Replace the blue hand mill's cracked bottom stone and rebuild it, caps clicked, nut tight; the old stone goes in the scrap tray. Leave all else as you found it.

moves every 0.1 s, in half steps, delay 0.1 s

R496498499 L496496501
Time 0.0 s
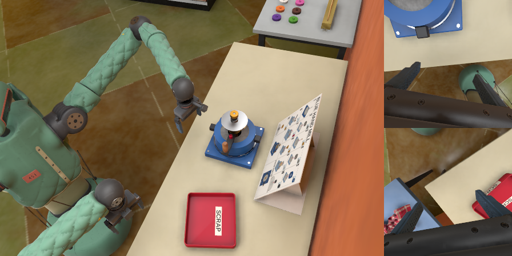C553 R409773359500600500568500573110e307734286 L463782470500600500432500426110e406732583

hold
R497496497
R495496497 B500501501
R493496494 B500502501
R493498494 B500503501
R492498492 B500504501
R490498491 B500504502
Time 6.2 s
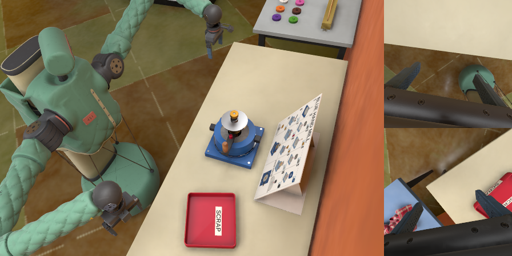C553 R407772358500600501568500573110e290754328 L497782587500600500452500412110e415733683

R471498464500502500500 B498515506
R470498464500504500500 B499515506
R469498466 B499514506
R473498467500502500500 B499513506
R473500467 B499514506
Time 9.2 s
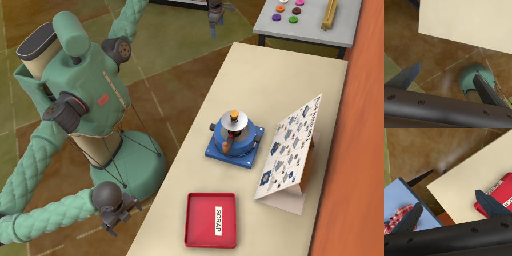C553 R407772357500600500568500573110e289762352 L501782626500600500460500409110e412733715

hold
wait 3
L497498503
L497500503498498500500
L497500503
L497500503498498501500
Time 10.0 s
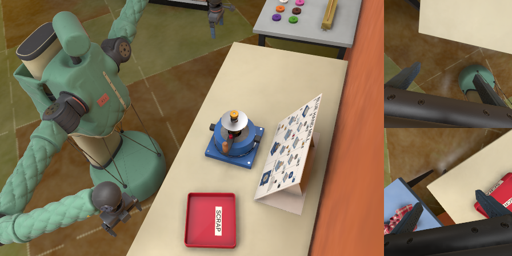C553 R407773357500600500568500573110e289762352 L501782626500600500460499408110e412733716

L497500505e508514502
L497502505498498501500e507520504
L499504506496498499500e507524504
L499504504496498501500e507522504
L497504503496496501500e507522504
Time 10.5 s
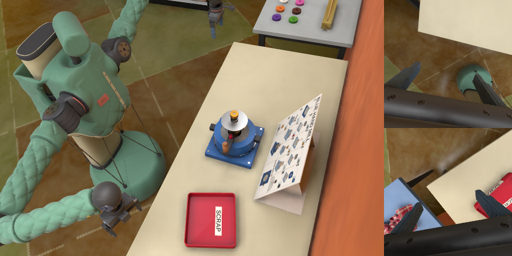C553 R407773357500600500568500573110e289762352 L501783627499600497462497408110e411736717

L497504505496496501500e507524504
L499504504496496501500e507526506
L499506504496498501500e509530504
L500508502494498501500e512534503
L498508501493496503500e511538505
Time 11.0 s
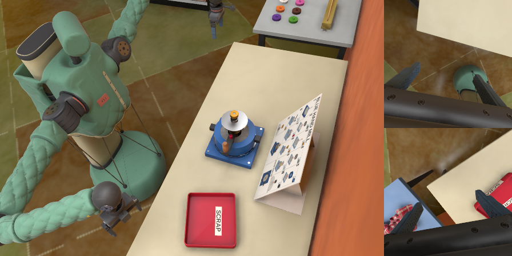C553 R407773357500600500568500573110e289762352 L501785628498600493464493407110e411741718

L498506500493496503500e514538503
L500508498493498503500e516538502
L501510496493498503500e518546502
L501510496493498503500e518548502
L499510494493496503500e518546500
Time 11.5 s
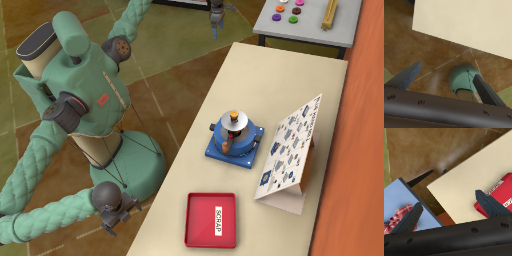C553 R407773357500600500568500573110e289762352 L502788627496599487467486407110e412748720

L500510490493496503500e523546497
L503508488493498503500e526546496
L503508486493500503500e526546496
L504508484493500503500e528550494
L505508481493500503500e530550493
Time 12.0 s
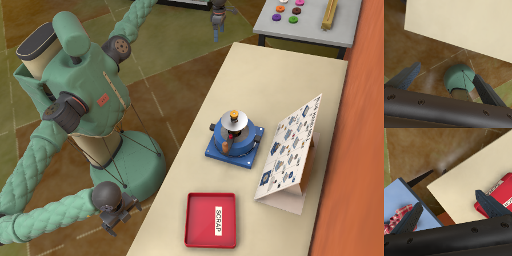C553 R407773358500600500568500573110e289762352 L503791624494598480470479407110e415757720

L506506477493500503500e533544489
L504506474493500503500e536540488
L505504472493500503500
L505502470493500503500
L505502468495502503500
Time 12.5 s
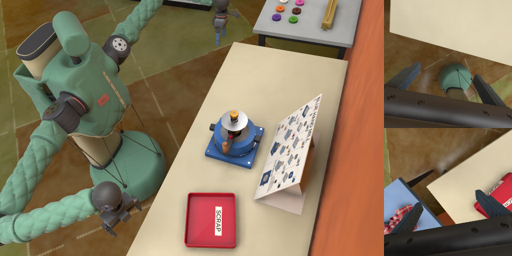C553 R407773358500600500568500573110e289762352 L505793618491596474470473408110e420766718

L506500466495502503500
L506500465495502503500e542534479
Re506496501 L507498463495502503500e542526477
L505494460495504503500e544522478
Re506498501 L506490456e548518472
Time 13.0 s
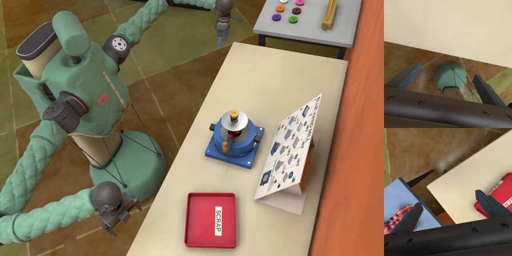C553 R407773358500600500568500573110e289761352 L507794609488595471470468410110e428772714

L506490456498504501500e548514472
L507486454498504501500e551510469
Re511504498 L505484452500504502500e549504466
L504486456500504500500e546500470
L504482456500504500500e547498468
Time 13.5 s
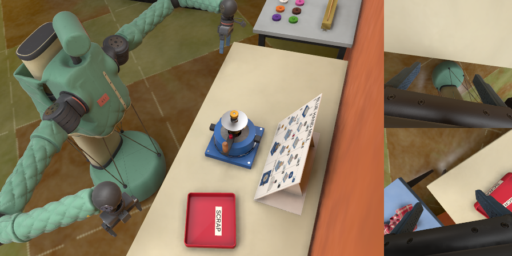C553 R407772357500600500568500573110e289761352 L509792598485594469467466412110e439775708

L504480458500504500500e544494469
L502480457502506500500e545492467
Re506496499 L502478457502504499500e543486465
L502476457502504499500e541482465
Re511506498 L501474461502504499500e541480467
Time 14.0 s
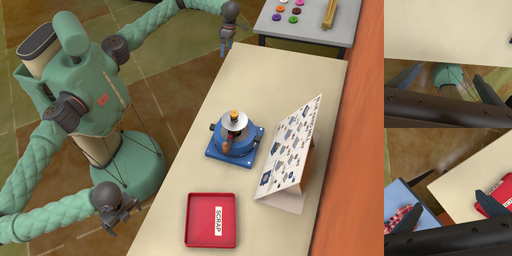C553 R407773357500600500568500573110e288761352 L510788586483594471463467413110e449772700

L500474459504504499500e539474464
L499474463505504497500e537472464
L499470463505504497500e535470465
L498472467505502497500e533470465
L497472469505502497500e528468470
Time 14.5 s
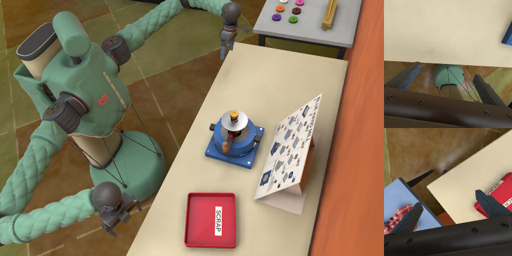C553 R407773357500600500568500573110e289762352 L510781575484596475460471413110e457765693

L499472471505502497500e526464469
L498470473507502497500e526462467
L498470475507502496500e524464469
L497470477507502496500e519460472
L497472479507500496500e517460473
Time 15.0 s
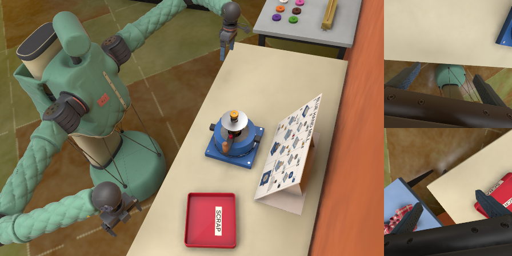C553 R407773357500600500568500573110e288762352 L510774567486597481458477412110e462756686

L496470481507500496500e514460475
L497472485505500495500e512460474
L497472485505500495500e512462474
L497474487507500496500e509462478
L496474489507500496500e510464476
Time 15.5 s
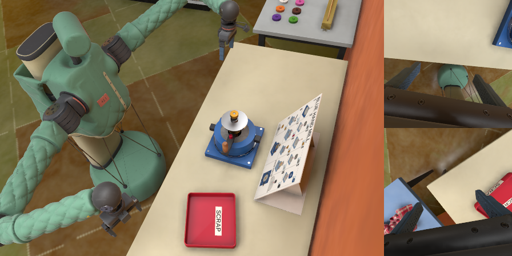C553 R407773357500600500568500573110e288762352 L509767562490599487457484411110e464745680

L496474489505498495500e507464477
L498474491505498495500e505464479
L497476493505498495500e505466479
L497478495505498497500e505470481
L497478497505498497500e502470482
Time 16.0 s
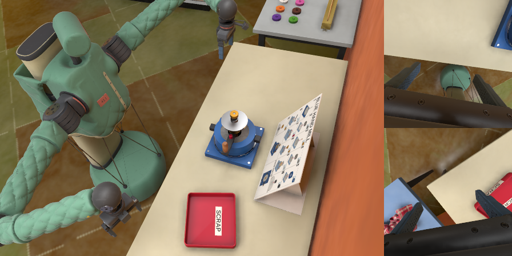C553 R407773357500600500568500573110e288762352 L509761558495600493457492410110e465734676

L497480497505498497500e502472482
L497482497505498497500e502474484
L498482500503500497500e502476484
L498484501503500497500e501478486
L498486501503498497500e503482486
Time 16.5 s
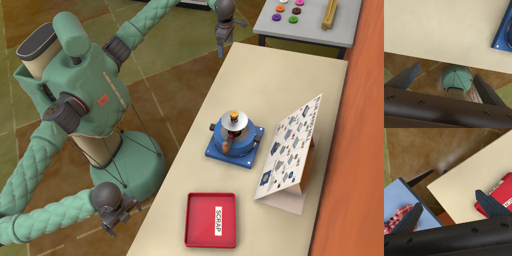C553 R407773357500600501568500573110e289762352 L509757557497600497458496409110e464728674

L498488501503498497500e503484486
L498488501e503486486
L498490501502500499500e503488486
L500492502
L500494502
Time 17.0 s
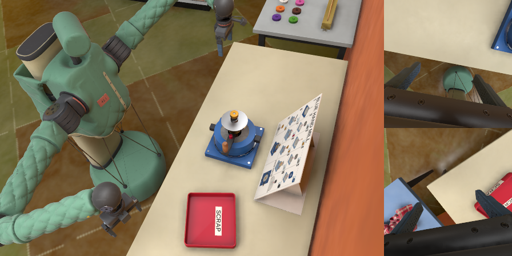C553 R407773357500600500568500573110e288762352 L508754557500600500459499409110e463724672

hold
hold
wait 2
L497498503
L497496505
hold
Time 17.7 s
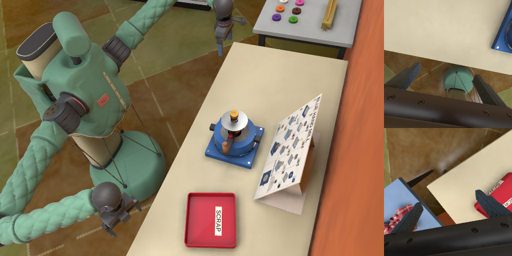C553 R407773357500600500568500573110e289762352 L508754557500600500459500409110e463724672

hold
hold
R507494512 L500498502500494500460
R517492523 L501498502500488500460
R535490543500502500500 L505500503500480500460
R552486560500504500500 L510502502500472500460
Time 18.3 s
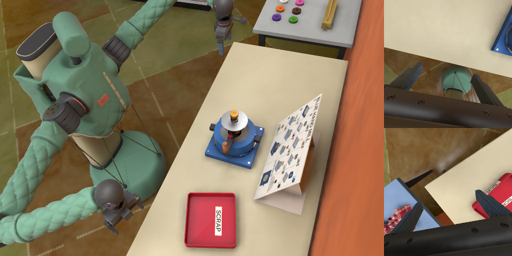C553 R409772360500600501568500573110e291761352 L509753557500600500464500407091e463724672

R566482575500506500500 L512502501500466500464e505490489
R573480583500508500500 L512504501500462500500e505488489
R576476588500512500500 L510502500500460498500e505490489
R576476588500516500460 L512502501500460498500e507494487
R575476584500516500460 L512502501498460500500e508496485
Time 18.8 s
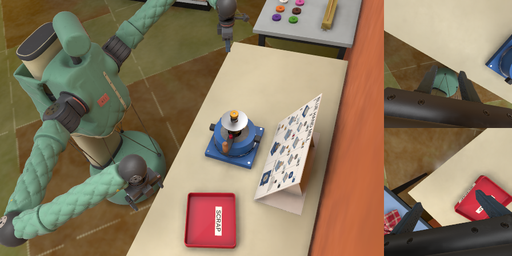C553 R428768380500600500574500567110e310755351 L512755556500600501496501400044e463722671

R574474585500516498460e602466514 L513502499498460500500e507494487
R572474585500516498472e601466518 L510502500500460500500e508494485
R574474585498516500500e606466523 L510500500500460500500e508492485
R575478584500516500500e607470527 L512502501500460500500e508494485
R574476585500518498500 L513502499500460498500e508494485
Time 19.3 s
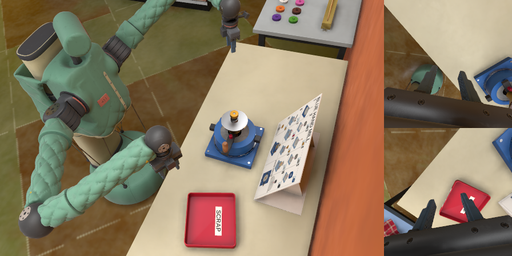C553 R448762401499600500583501556053e335747354 L515756556500600500533500405044e463720670

R574474585500518498500 L511502498500462498500e508494485
R575474584500516500500e599456542 L506500499500468500500e508494485
R574476585500516500500e593440551 L504500499500476500500
R571476583500516498500e588452552 L502500500500486500500
R571476581500516498500e596466556
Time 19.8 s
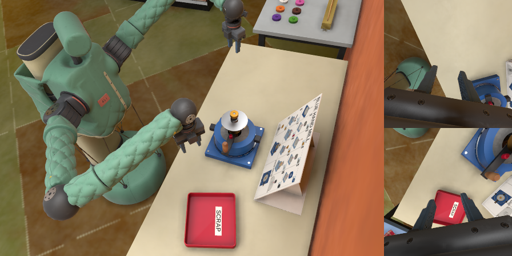C553 R469757423499600500591501542053e359734364 L518757556500600500558500419044e463718669

R573478581500516498500e597476558
R573480581500516498500e596478562
R573480583500516498500e593478567
R573480583500516500500
R573482583500514500500
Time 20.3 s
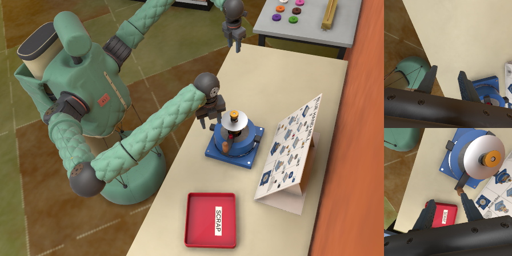C553 R489751445500600500596500528053e382725378 L519757556500600500559500419044e463718669

R573486581500512498500
R568490576500508498500e580490577
R555500562500506498500
R540510547
R521520524
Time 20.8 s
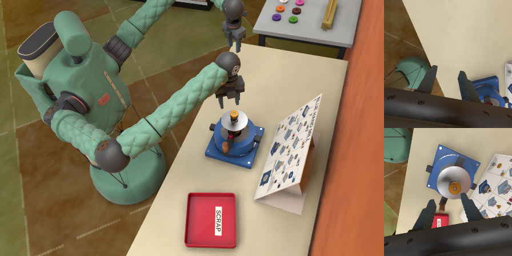C553 R507750464500600500598500519053e402721397 L519757556500600500559500419044e463718668

R506518508
R498510501
hold
hold
hold
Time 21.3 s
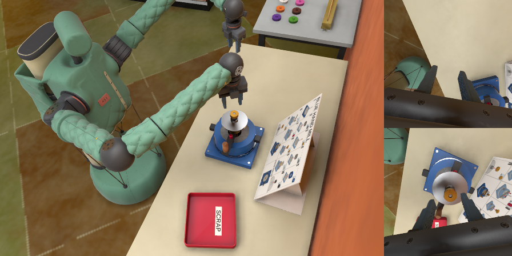C553 R509754467500600500598500520053e405723399 L518757556500600500559500419044e463718668

hold
R497498497
hold
hold
R496496499 L497496497
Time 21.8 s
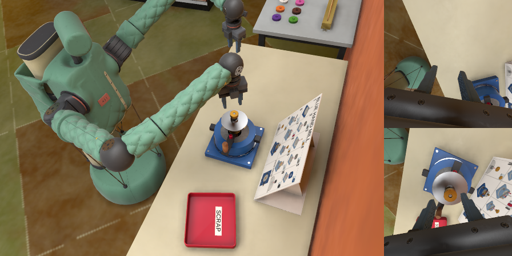C553 R509754467500600500598500520053e405723399 L519757556500600500559500419044e463718668

R494494499 L495494495
hold
hold
hold
R499504496
R502514492
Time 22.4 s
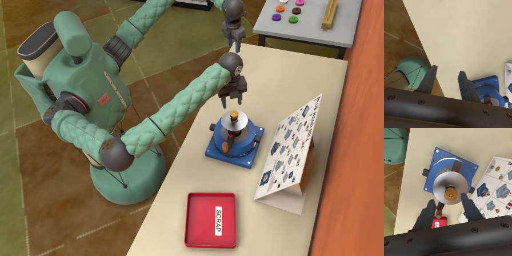C553 R509753466500600500598500520053e405723399 L518757555500600500559500419044e463718668

R505532487
R506546485e513528499
R503550488
R499542496
R498530501
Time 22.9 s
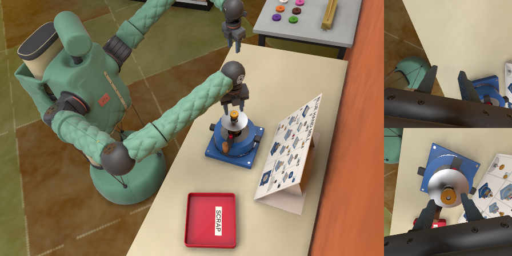C553 R511763464500600500598500520053e405727397 L518757555500600500559500419044e463718668

R498518501
R496508499
hold
hold
R498496500
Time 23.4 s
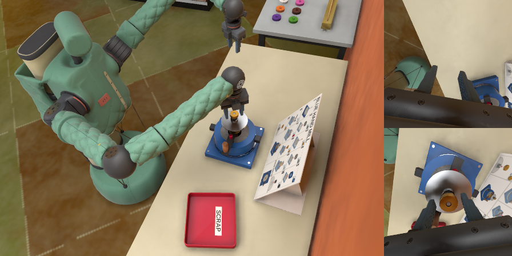C553 R511768464500600500598500520053e405730395 L518757555500600500559500419044e463718668

hold
hold
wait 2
R496498499500480500500
R496498499500464500469
R498498500500472500500
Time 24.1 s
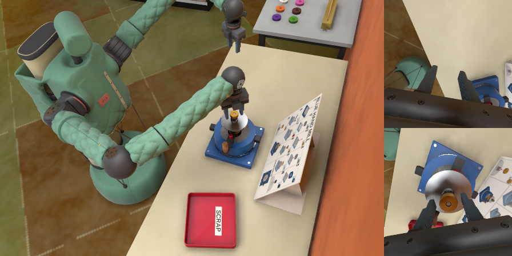C553 R511768464500600500595500532053e405731395 L518757555500600500559500419044e463718668

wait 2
R496496499
hold
R496496499500492500500e508502508
R496496499500454500500e514510510
R496496499500410500500
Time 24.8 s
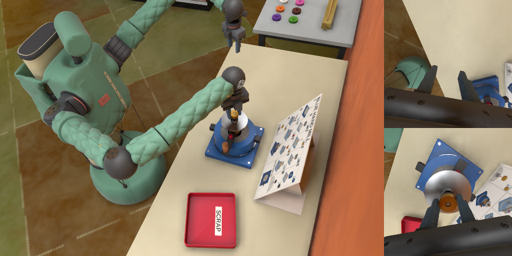C553 R511768464500600500593500538035e405731395 L518757555500600500559500419044e463718668

R496496499500386500500e519530507
R496496499500384500500
R496496499500384500500e515526506
R496496499500384500500
R496496499500384500500e517524508
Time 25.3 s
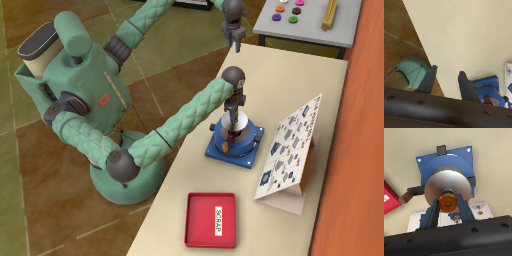C553 R511768464500600500525500597035e407736395 L518757555500600500559500419044e463718668

R496496499500386500500
R496496499500384500500
R496496499500386500500e518522510
R496496499500386500500
R496496499500384500500e516520510
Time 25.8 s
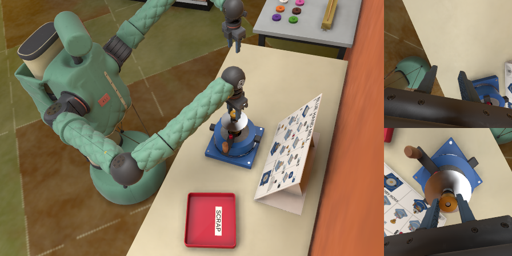C553 R511768464500600500430500571035e408741395 L518757555500600500559500419044e463718668

R496496499500384500500
R496496499500384500500e516520510
R496496501500384500500
R496496501500388500500e514518510
R496496501500386500500
